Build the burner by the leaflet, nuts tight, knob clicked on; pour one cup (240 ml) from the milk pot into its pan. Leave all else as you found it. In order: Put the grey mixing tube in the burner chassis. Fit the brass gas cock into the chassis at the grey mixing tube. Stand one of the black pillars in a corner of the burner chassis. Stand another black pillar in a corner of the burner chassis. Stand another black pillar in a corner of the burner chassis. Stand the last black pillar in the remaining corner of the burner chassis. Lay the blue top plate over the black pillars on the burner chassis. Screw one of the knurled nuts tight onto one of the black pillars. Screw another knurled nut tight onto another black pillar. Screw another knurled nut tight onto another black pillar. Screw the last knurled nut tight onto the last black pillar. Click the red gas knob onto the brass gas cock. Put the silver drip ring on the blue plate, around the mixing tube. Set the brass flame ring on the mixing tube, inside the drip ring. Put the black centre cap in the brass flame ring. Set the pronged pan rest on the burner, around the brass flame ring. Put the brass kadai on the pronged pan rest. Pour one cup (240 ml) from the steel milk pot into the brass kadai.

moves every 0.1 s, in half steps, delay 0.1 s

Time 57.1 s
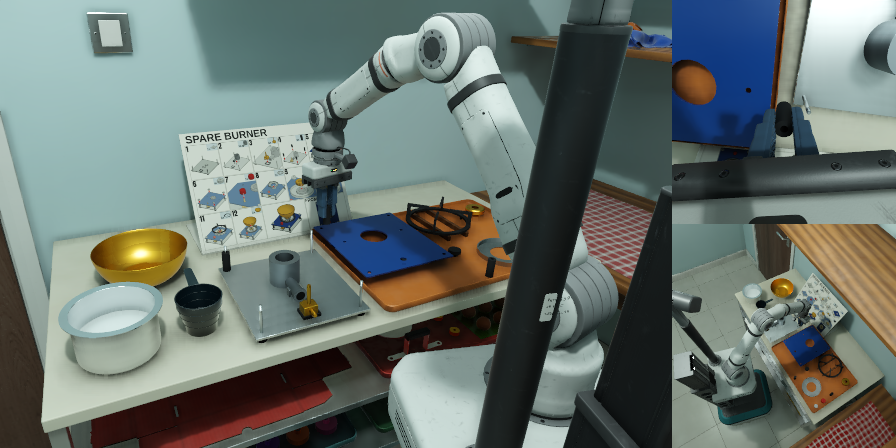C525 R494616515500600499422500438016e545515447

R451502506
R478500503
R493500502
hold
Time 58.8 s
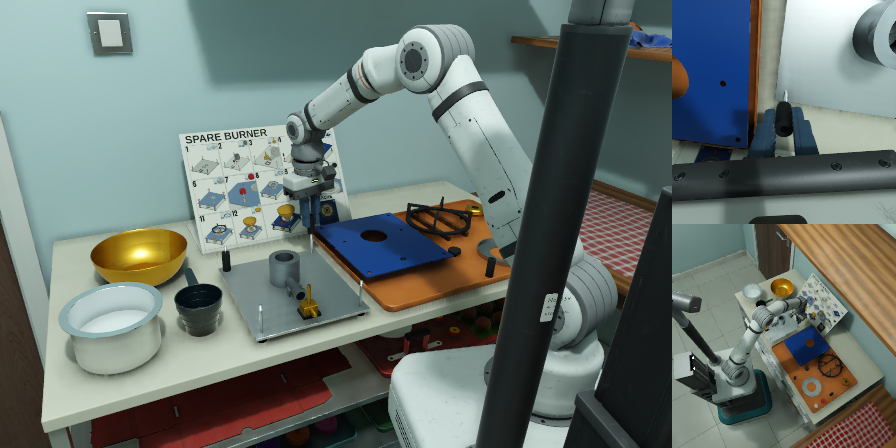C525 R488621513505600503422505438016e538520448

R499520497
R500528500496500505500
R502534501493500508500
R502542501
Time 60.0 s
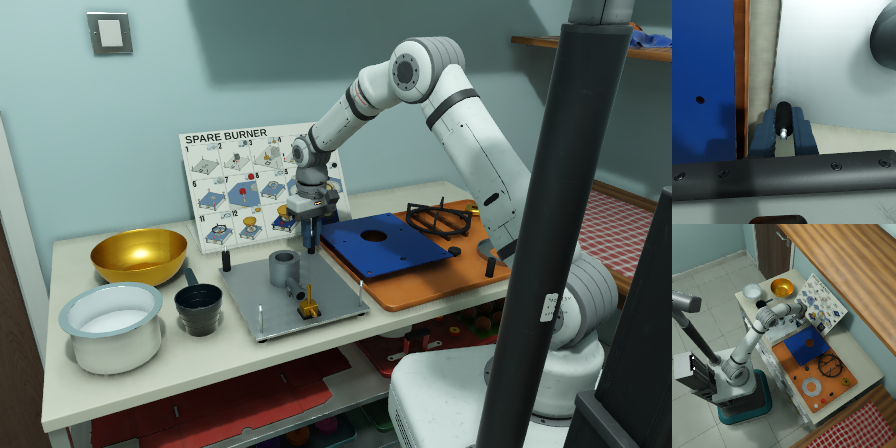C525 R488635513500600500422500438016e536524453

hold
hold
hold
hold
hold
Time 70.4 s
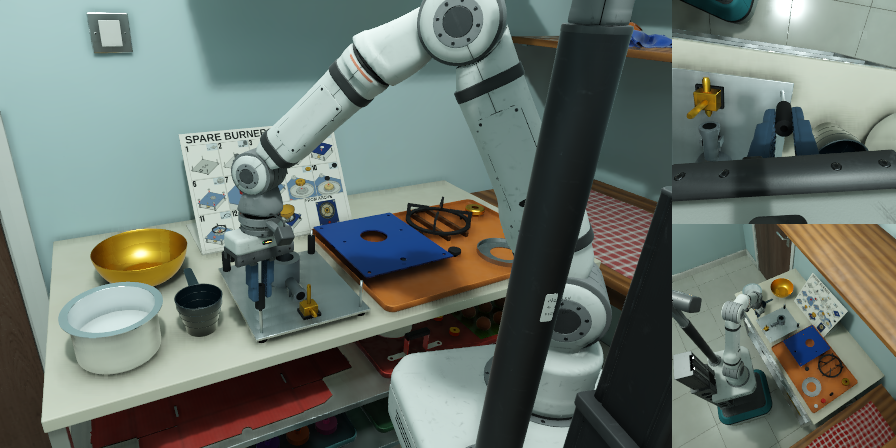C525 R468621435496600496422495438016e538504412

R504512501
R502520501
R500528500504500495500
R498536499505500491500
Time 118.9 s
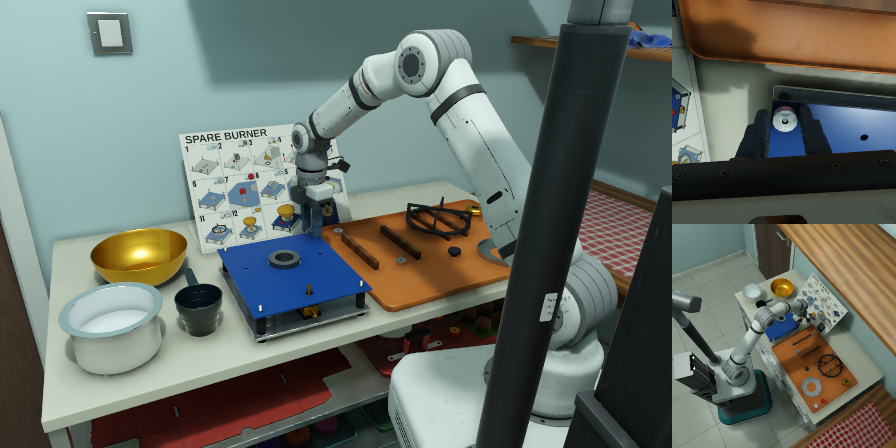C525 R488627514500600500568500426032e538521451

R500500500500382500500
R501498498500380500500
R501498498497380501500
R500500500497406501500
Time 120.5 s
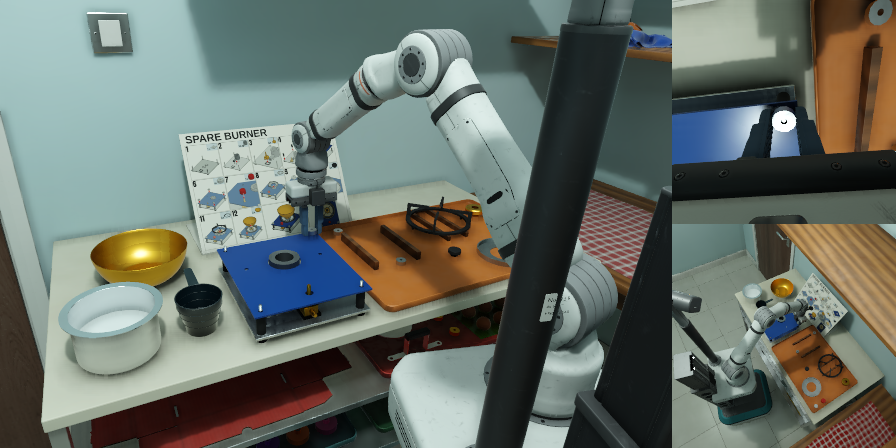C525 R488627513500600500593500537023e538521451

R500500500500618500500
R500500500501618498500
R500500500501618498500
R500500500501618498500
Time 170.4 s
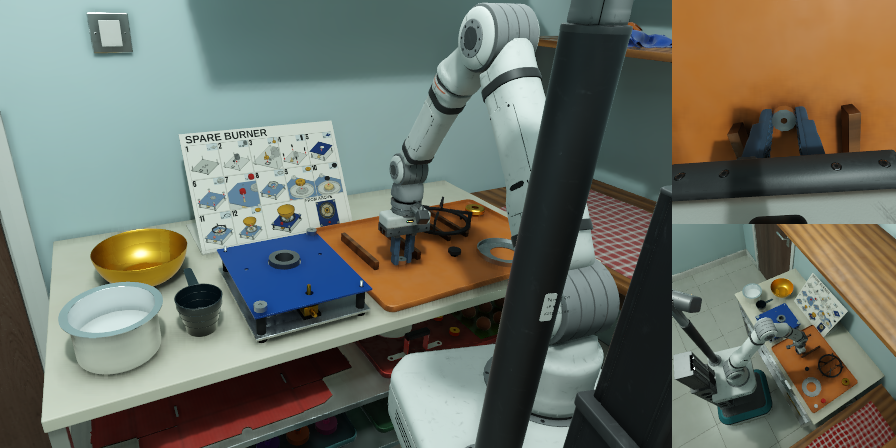C525 R542641507500600500407500465023e562512451

R498412499500498500500
R488396498500488500500
R473400493500472500500
R446430489500444500500
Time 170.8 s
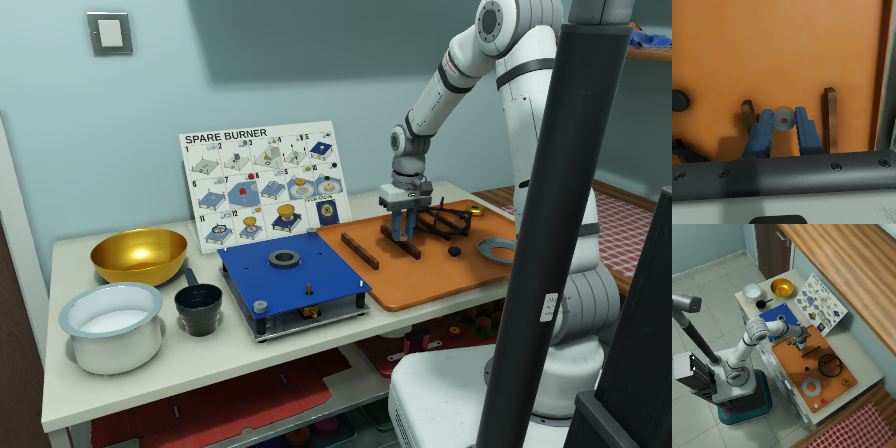C525 R541623506500600500409500459023e565505441

R423468483499420502500
R411494483497408501500
R409504480497406501500
R409504482500406500500
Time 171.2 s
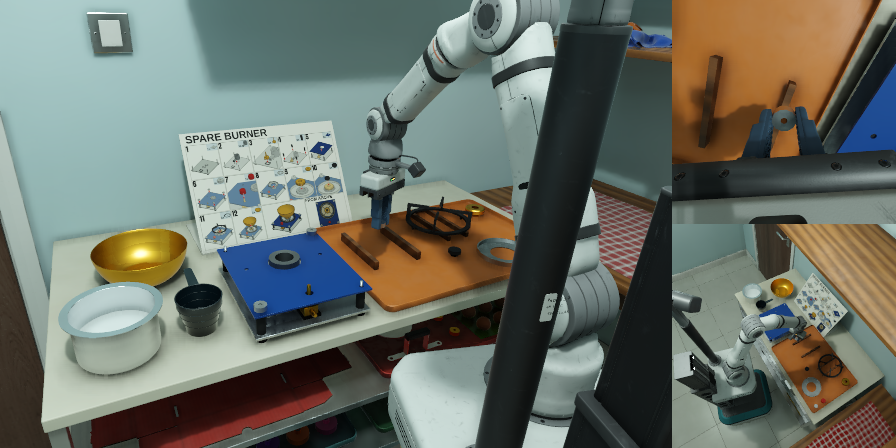C525 R525616503500600500443500418023e561503436

R409506482501406503500
R409506480499404502500
R409504480499404502500
R409504480500406500500
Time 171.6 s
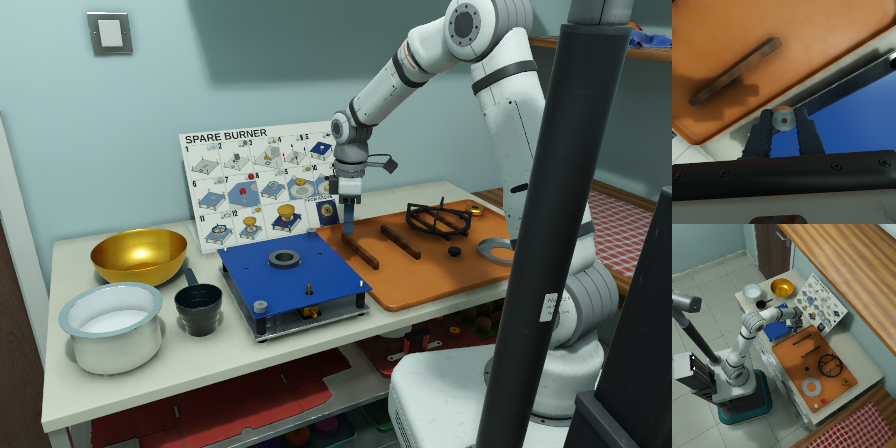C525 R507618499500600500507500400023e553506437

R409504482499406502500
R409506482499406502500
R409506482499404502500
R409504480500404500500
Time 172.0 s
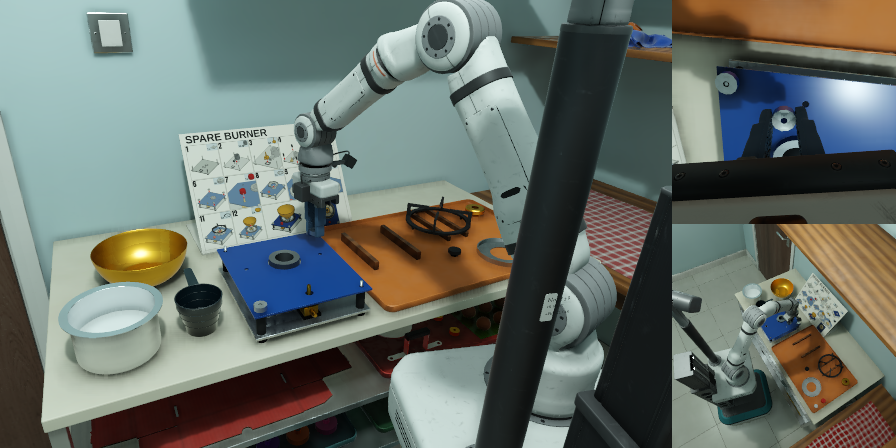C525 R488619495500600500566500425023e543510438

R411504481499406502500
R411504481499406502500
R409506480499404502500
R407506480500404500500
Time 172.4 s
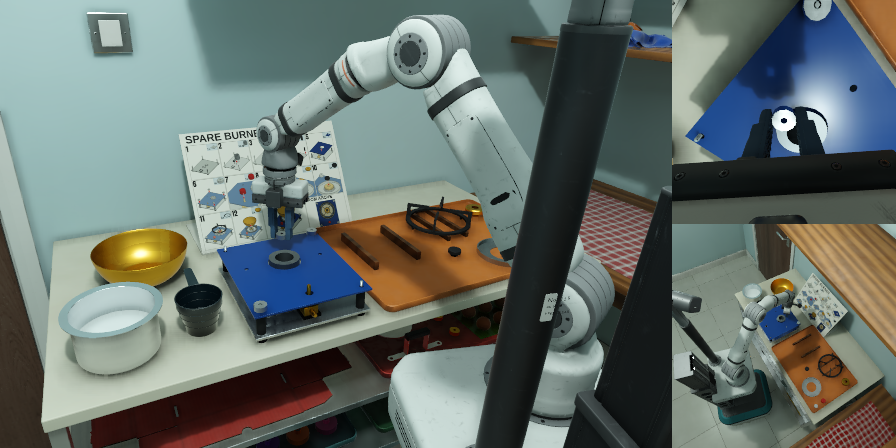C525 R470620492500600500598500483023e533516438

R409506482499406502500
R417504483499412502500
R425504484499420502500
R441502487500438500500
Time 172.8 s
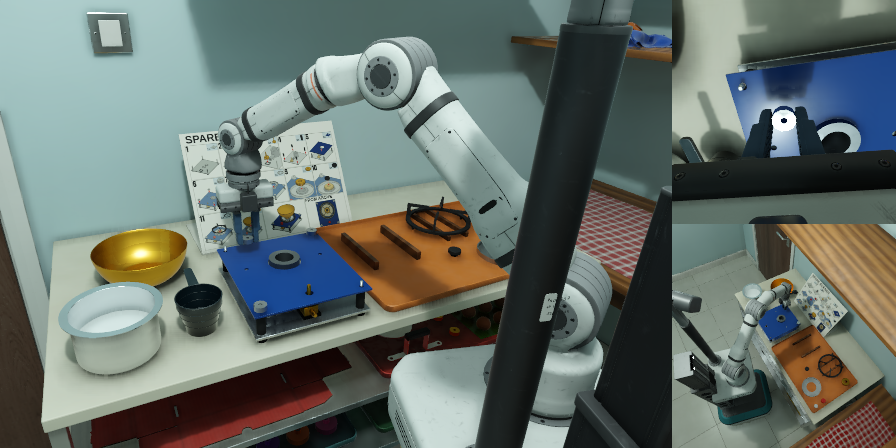C525 R452621488500600500589500545023e523524438

R460502492500458500500
R480500497499478502500
hold
hold
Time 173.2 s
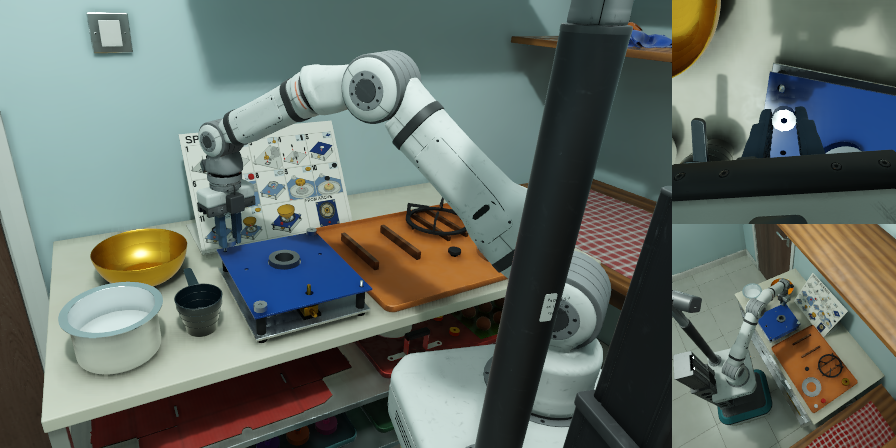C525 R445621486500600500574500567023e517529438

hold
R493502508
R485506518
R479510524
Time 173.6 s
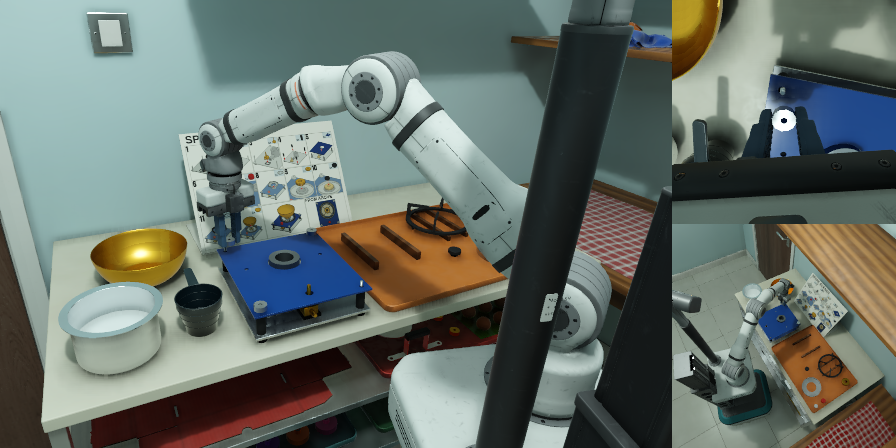C525 R444621487500600500575500567023e517529439

R479510522
R489512513
R499516502
R503516499
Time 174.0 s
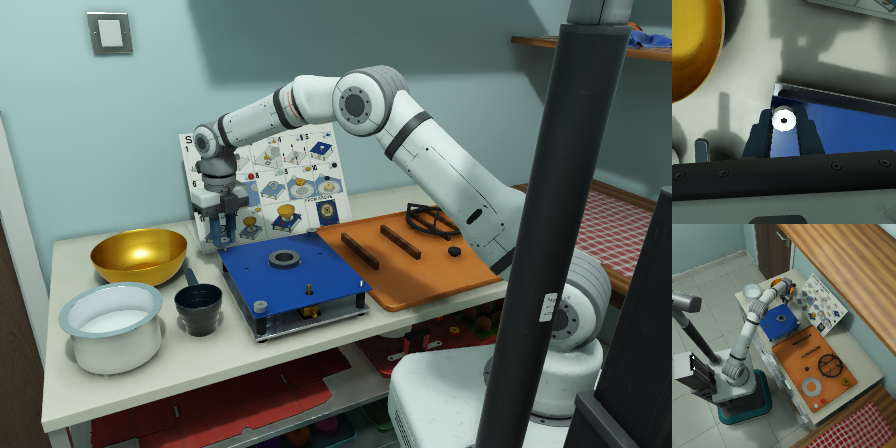C525 R441624491500600500575500567023e514535442

R501518498
R500512500
R500504500
hold
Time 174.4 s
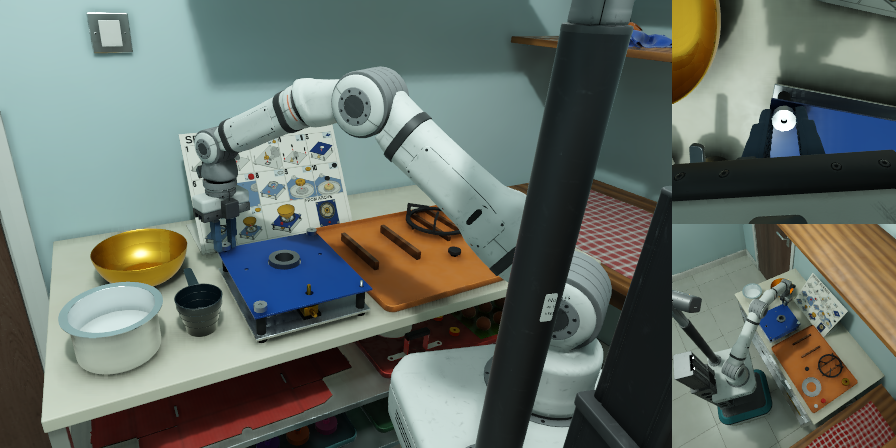C525 R441626491500600500575500567023e513535442

hold
R500502500501546498500
R500502500501592498500
R500502500501616498500
R500502500501618498500
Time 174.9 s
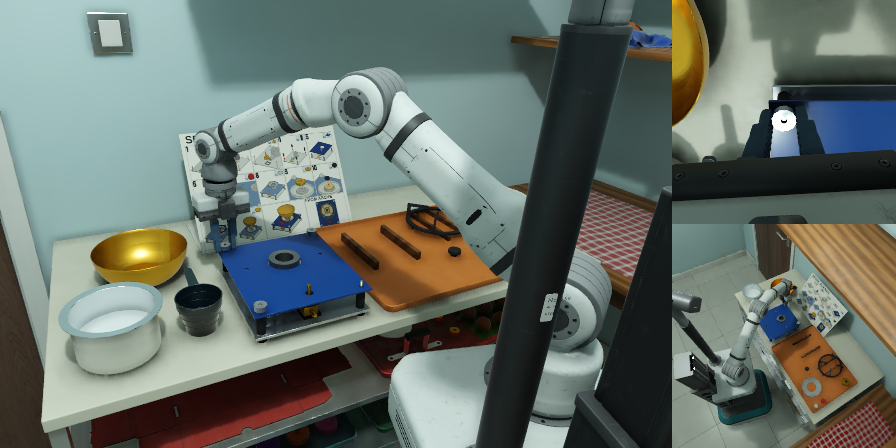C525 R441626491500600500591500542023e513535442

R500502500501618498500
R499502502503620499500
R499502502501620498500
R499502502501618498500
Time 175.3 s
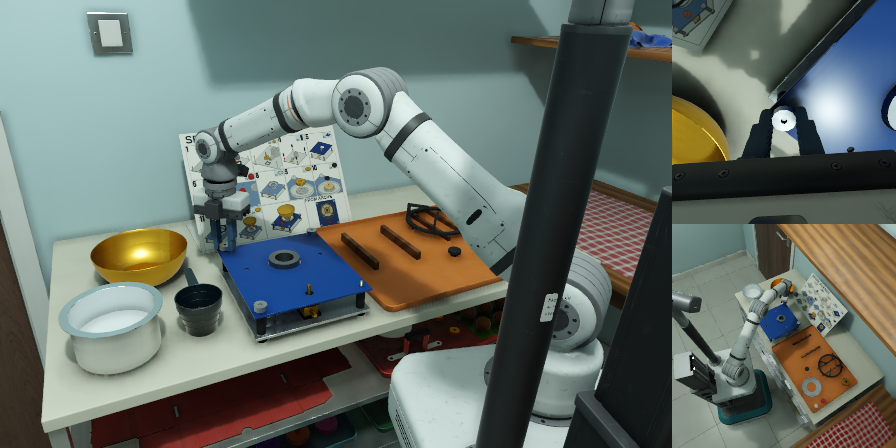C525 R441626491500600500592500462023e513535442

R499502502501618498500
R499502502501620498500
R499502502501620498500
R499502502503618499500
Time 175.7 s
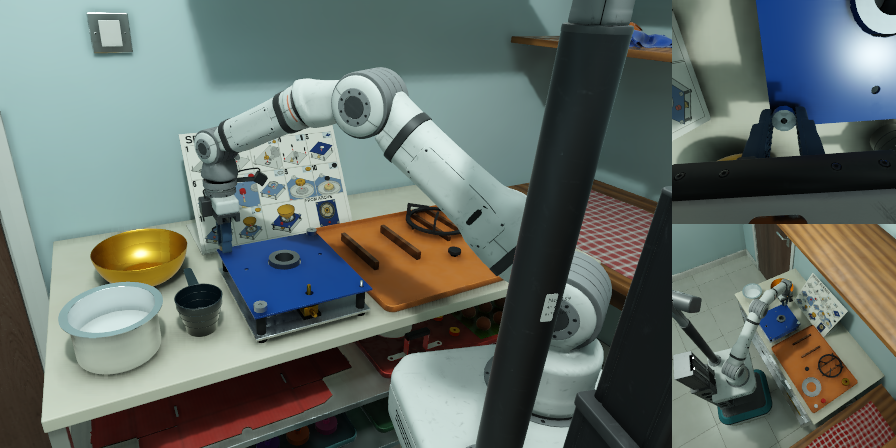C525 R441626491500600500534500406023e513536442

R499502502503618499500
R499502502502618501500
R499502502502620501500
R499502502501620498500
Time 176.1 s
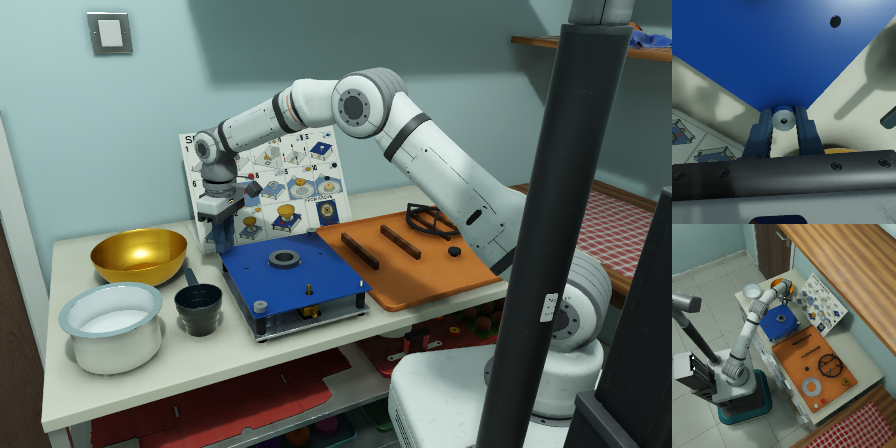C525 R441626491500600500454500411023e513536442

R499502502501620498500
R499502502503618499500
R499502502503618499500
R499502502503618499500
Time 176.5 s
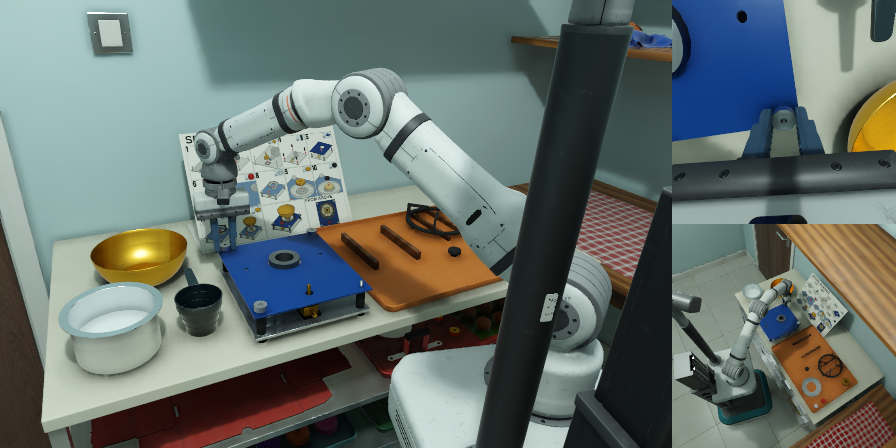C525 R441626491500600499403500474023e513536442

R501502503503620499500
R501502503503620499500
R501502503503618499500
R501502503501618498500
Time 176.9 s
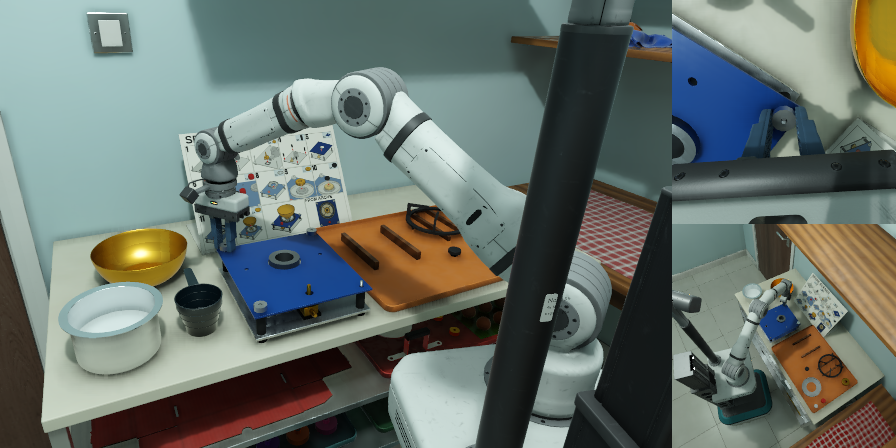C525 R441626491500600500416500553023e513535442

R499502502501618498500
R499502502501620498500
R500502500501620498500
R500502500503612499500
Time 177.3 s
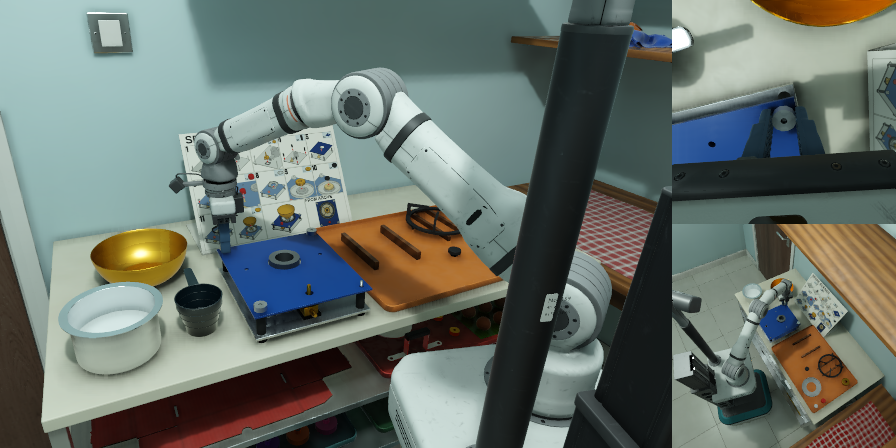C525 R441626491500600500482500598023e513536442

R500502500503572499500
R500502500500530500500
R500502500500506500500
hold
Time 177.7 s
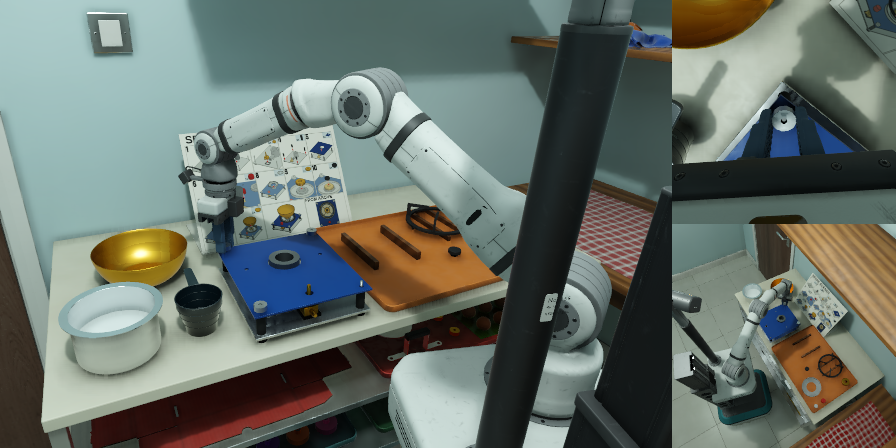C525 R441626491500600500534500594023e513536442

hold
R500502500500498500510
R500502500500498500509
hold
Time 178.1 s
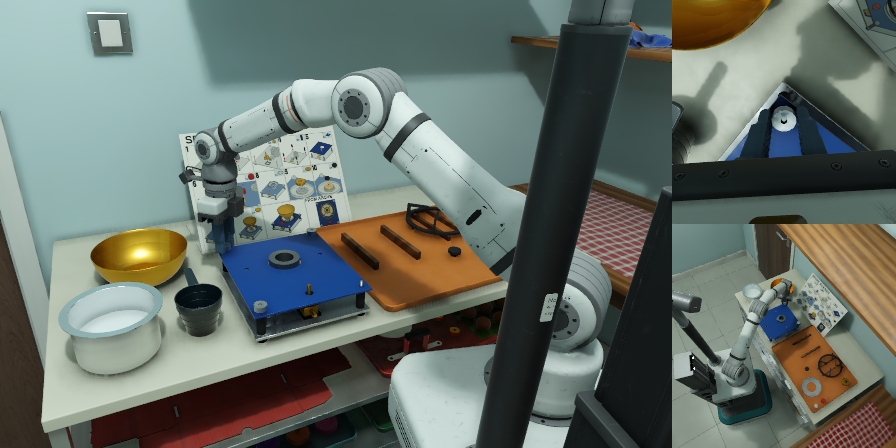C525 R441627491500600500535500594030e513536442

hold
R500498500500476500500
R500498500500432500500
R500500500500396500500
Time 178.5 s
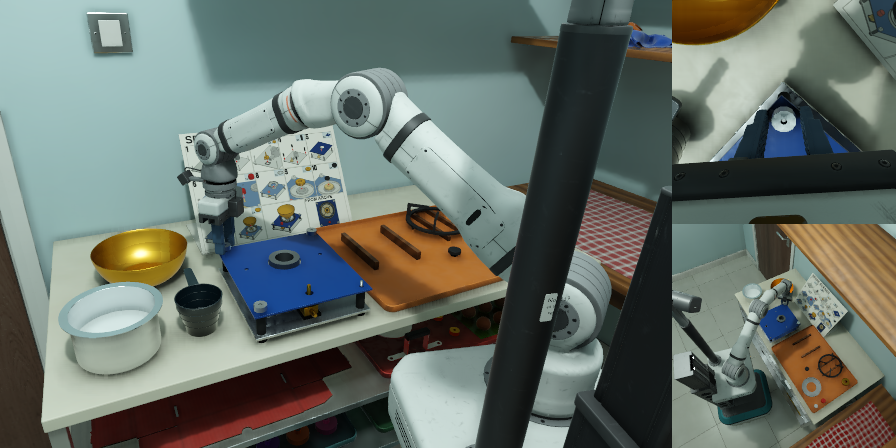C525 R441627491500600500524500597032e513536442

R500500500500382500500
R500500500498382499500
R502500501497382501500
R502500501497380501500
